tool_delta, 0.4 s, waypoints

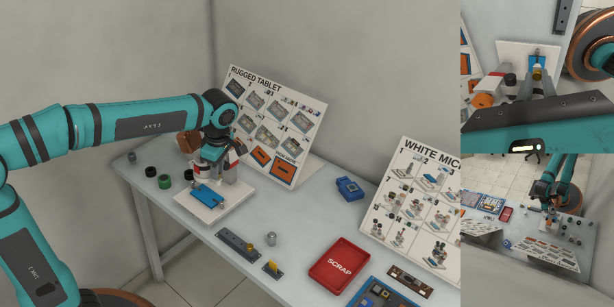R -61 775 891, -5 100 5, -45 2 -89, 19. Base. Camera 934, -2 62 78, 100 3 0

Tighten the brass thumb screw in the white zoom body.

R500500500500500595494 B500500500
